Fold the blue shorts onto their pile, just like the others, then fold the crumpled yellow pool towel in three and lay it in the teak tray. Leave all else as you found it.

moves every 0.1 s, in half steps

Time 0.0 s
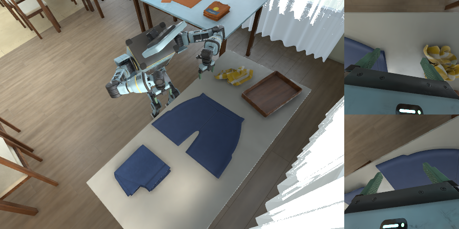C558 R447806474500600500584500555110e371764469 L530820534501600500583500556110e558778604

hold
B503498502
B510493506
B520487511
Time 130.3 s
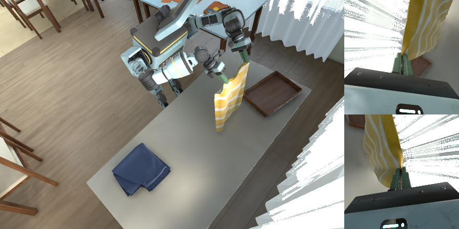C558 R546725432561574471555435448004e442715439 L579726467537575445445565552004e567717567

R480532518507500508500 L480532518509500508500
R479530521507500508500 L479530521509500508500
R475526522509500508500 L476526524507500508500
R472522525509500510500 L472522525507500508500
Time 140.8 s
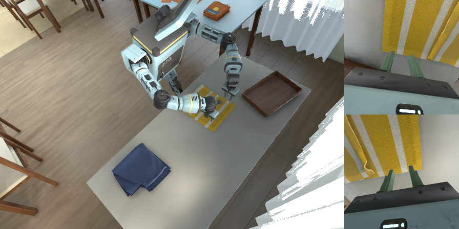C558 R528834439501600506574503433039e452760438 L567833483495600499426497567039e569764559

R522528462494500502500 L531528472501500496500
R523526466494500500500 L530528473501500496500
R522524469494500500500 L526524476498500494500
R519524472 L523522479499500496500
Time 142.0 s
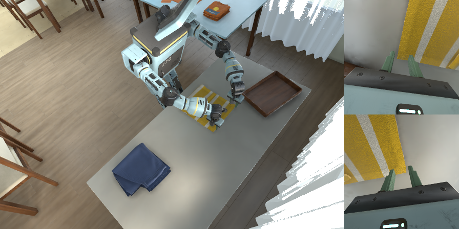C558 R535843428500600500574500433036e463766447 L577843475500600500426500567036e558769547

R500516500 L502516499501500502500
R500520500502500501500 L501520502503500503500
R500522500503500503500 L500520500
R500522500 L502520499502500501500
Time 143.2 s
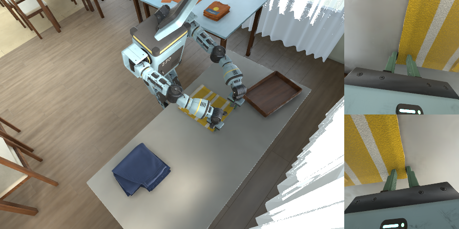C558 R533850428494600505574508433023e470772456 L577850475494600505426492567026e549773539

R492510507504500505500 L493510506505500503495
R492510507501500504495 L490510509
R490510507 L490510509503500503495
R492510507501500502495 L491510511
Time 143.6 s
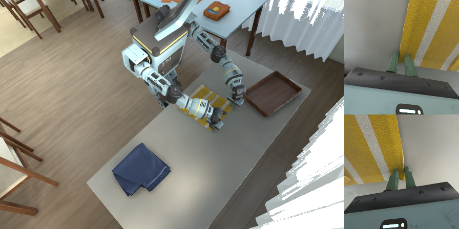C558 R532850430493600506574510433014e469772455 L576850476493600507426490567018e550773540

R493510504 L494510508501500502495
R496510501501500502496
L499510502502500499496
R498510501500500500497
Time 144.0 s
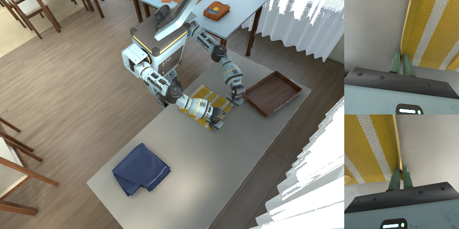C558 R532850430492599507574511433007e469772455 L575850477493599507426490566010e551774541

L500510500500500500497
hold
R502510499500500500497 L502510499500500500497
hold
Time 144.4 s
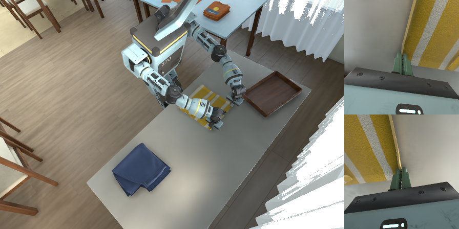C558 R531850430492599507574510433004e468772454 L575850477492599507426490566003e551774541

hold
R499510498
R498500501499500498500 L499500502499500498500
R495488504497500497505 L495486506497500497505
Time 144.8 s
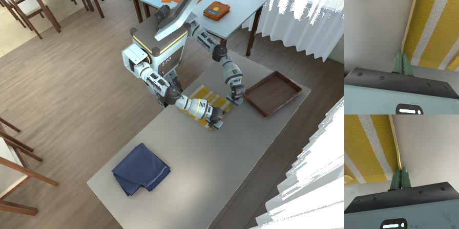C558 R531850430493600506574510433004e467772453 L574850477493600507426490567003e553773542

R490472507496500495500 L493470510496500495500
R486458510494500495500 L489458514494500495500
R484452511494500493500 L486454515494502495500
R485454513496500495500e462460463 L486454515494502495500
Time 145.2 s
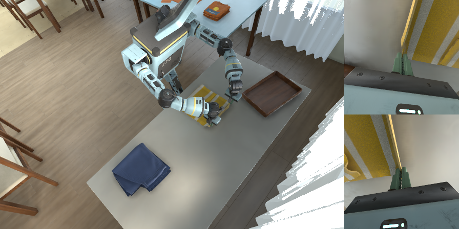C558 R529841433497600502574503433004e458765443 L572841480497600502426496567003e562769551

R483458513496500495500 L484458515496500495500
R482462516494500495500 L482462516496500495500
R480466516494500495500 L480466518496500495500
R476470517496500495500 L477470521496500495500
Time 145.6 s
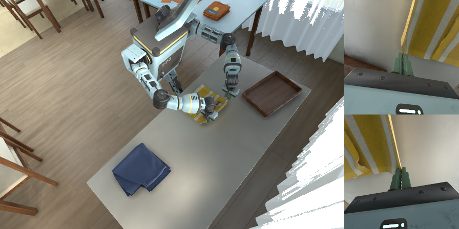C558 R525833436501600499574499433004e451758437 L568833483501600499426501567003e569764559

R473472522497500497500 L474472524497500497500
R470470525497500497500 L472470527497500497500
R467470528497500497500 L469472530497500497500e517476528
R465472529497500497500 L465474531497500497500
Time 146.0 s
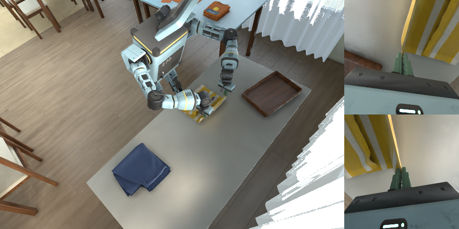C558 R519827441504600497574495433004e443753432 L562827488504600496426505567003e573759565

R463474532497500497500 L466474533497500497500
R462478534497500497500 L464478535496500495500
R461480532494500495500 L464480533496500495500
R461484532494500495500 L464484533496500495500
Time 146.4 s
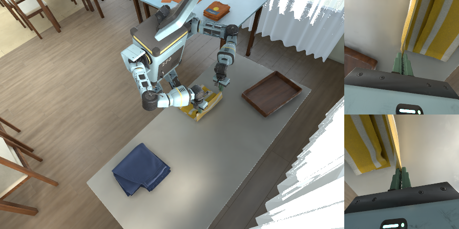C558 R510821449508599493573489433004e436749429 L553821496508599493426511567003e575756571

R463490532496500495500 L464488533497500497500
R465494531496500495500 L466494533496500495500
R463500532494500495500e480490495 L466500533496502495500
R463504532494500495500 L466504533496502493500
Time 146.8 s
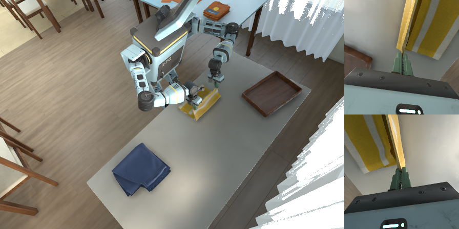C558 R503820456512599489573484434004e430748428 L546820503511599489427516567003e577755575

R463508532494500493500 L466510533494500493500
R463514532493502492500 L464516533493500492500
R463518532491502492500 L465516531493500492500
R463520532491500492500 L466518533493500492500
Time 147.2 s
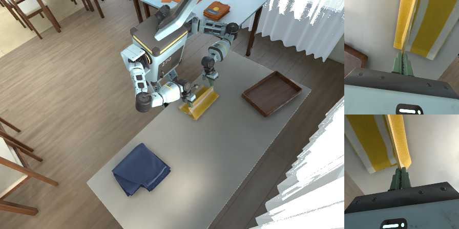C558 R495823463518597484571476434004e426749427 L538823510517597484429524566003e577757577

R465522531491500492500 L466522533493500492500
R465522531491500492500 L467524530491500490500
R469524528491500492500e502518499 L469524528491500490500e496518493
R470524525491500492500 L472524527493500492500
